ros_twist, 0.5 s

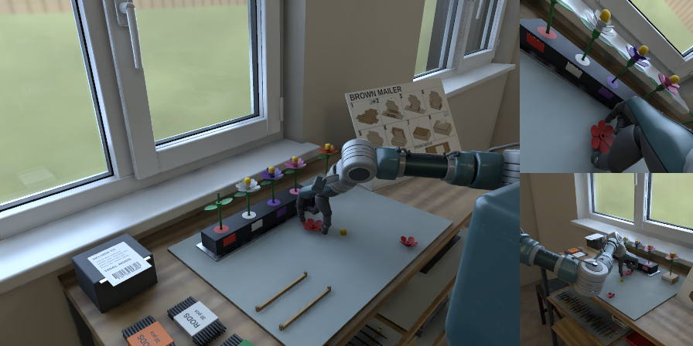R 603 -81 823, 0 0 -100, 97 24 0, 36, tips 15 11 124, 15 82 125, 7 43 74, -10 40 66, -22 39 60. Base. Camera -43 375 1329, 82 -40 -42, -45 -89 -3

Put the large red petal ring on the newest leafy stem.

twist: {linear: {x: 0.000, y: 0.000, z: 0.000}, angular: {x: 0.00, y: 0.00, z: 0.00}}
gripper: {position: 0.024}
thumb: {thumb_x: 0.000, thumb_y: 0.018, thumb_z: 0.001}
index: {index_x: 0.000, index_y: -0.020, index_z: 0.000}
middle: {middle_x: 0.000, middle_y: 0.000, middle_z: 0.000}
ring: {ring_x: 0.000, ring_y: 0.000, ring_z: 0.000}
little: {little_x: 0.000, little_y: 0.000, little_z: 0.000}
cmd_vel: {linear: {x: 0.000, y: 0.000}, angular: {z: 0.000}}
